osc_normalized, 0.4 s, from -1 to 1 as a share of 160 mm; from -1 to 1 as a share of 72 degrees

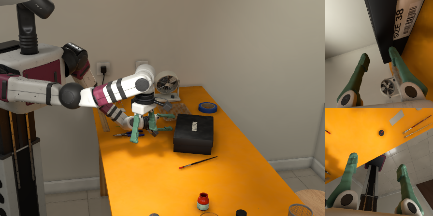R 535 50 1102, 0 0 -100, 0 -100 0, 100. L 303 629 851, 56 82 -14, -8 -11 -99, 52. Camera 1253 -1008 1761, -48 78 -40, 84 53 3

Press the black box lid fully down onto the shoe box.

[0.000, 0.000, 0.000, 0.000, 0.000, 0.000, -1.00, -0.019, -0.013, 0.246, 0.000, 0.000, 0.000, -0.03]
